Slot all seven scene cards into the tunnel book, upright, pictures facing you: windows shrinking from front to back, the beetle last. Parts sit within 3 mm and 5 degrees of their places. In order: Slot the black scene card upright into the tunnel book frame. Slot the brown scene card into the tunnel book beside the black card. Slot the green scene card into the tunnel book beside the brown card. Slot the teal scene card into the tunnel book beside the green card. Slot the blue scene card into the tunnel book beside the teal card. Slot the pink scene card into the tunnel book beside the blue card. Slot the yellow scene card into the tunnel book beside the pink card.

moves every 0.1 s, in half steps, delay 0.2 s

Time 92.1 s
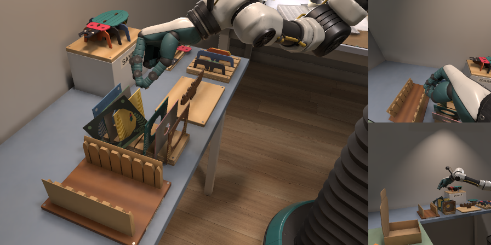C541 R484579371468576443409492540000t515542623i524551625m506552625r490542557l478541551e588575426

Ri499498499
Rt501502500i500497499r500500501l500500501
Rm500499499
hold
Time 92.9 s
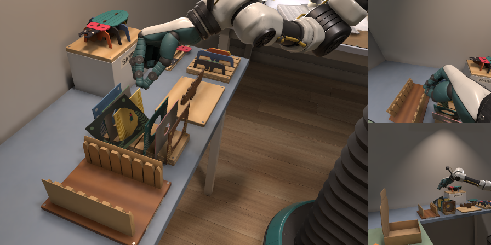C541 R484579371468576443409492540000t515542624i524551626m506551625r490541560l478540555e588575426

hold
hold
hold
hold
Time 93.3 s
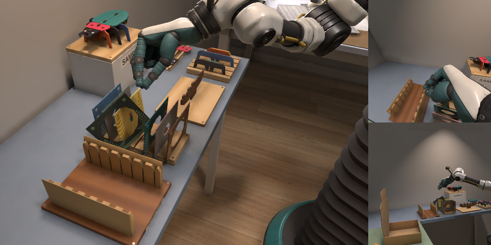C541 R484579371468576443409492540000t515542624i524551626m506551625r490541560l478540555e588575426

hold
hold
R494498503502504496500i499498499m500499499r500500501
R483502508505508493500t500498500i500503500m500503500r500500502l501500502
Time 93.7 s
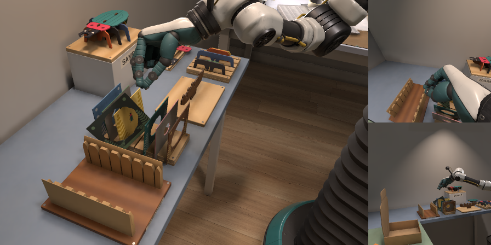C541 R484579371468576443409492540000t515542624i524551626m506551625r490541560l478540555e588575426

R464508516506518485500t500492500i500510501m500508500r500499505l500500503
R447512523509526475500t500490501i501510501m500510501
R437516532510534467500i500508499m500508500r500499503l500500502
R435520538511538461500t500496500i499503499r500500502
